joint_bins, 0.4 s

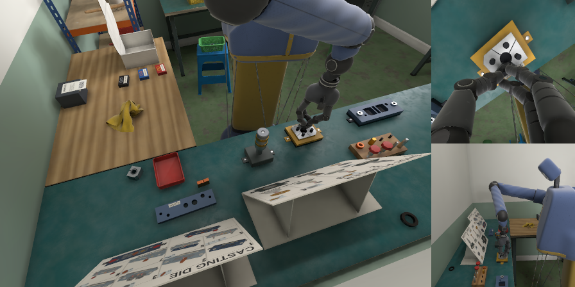R joints 104 0 -111 127 -68 1 -32, 435 122 61, 0 -6 -100, -41 -91 5, 0, tips 0 -10 176, 15 13 178, -15 1 174. Torso joints 696. Base. Camera 1044 -218 721, -60 -5 -80, -1 100 -5

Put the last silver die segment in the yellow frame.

125 133 127 133 133 117 127 0 128 128 128 128 128 128 128 128 128 128 128 128 128
